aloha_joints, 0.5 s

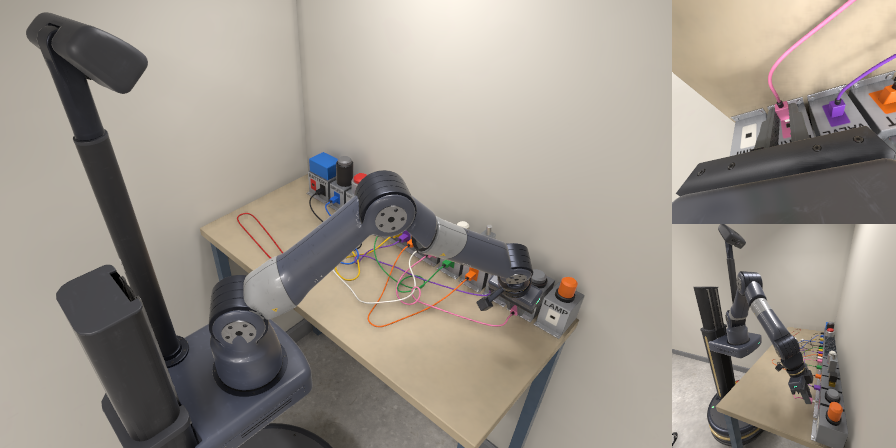R joints 33 57 61 21 43 -48, 634 -301 52, 41 3 -91, -5 100 1, 17. Torso joints 517. Base. Camera -222 -645 939, 52 61 -60, 75 -66 -3
[0.568, 1.000, 1.071, 0.368, 0.751, -0.846, 0.15, 0.517, 0.000, 0.000, 0.000]

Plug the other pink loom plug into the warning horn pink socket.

[0.557, 1.017, 1.039, 0.366, 0.744, -0.825, 0.00, 0.517, 0.000, 0.000, 0.000]
